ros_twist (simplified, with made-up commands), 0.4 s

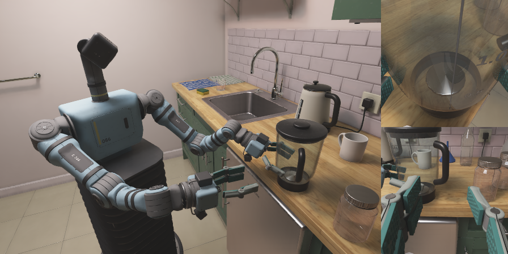R 606 120 152, 40 92 -6, 92 -40 0, 56. L 608 376 68, 89 24 -40, 26 -97 0, 119. Camera 877 -283 545, -69 58 -43, 67 74 -7

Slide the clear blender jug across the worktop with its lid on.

right_twist: {linear: {x: -0.001, y: 0.000, z: 0.001}, angular: {x: 0.00, y: 0.00, z: 0.00}}
right_gripper: {position: 0.056}
left_twist: {linear: {x: -0.032, y: 0.023, z: 0.000}, angular: {x: 0.00, y: 0.00, z: 0.71}}
left_gripper: {position: 0.111}
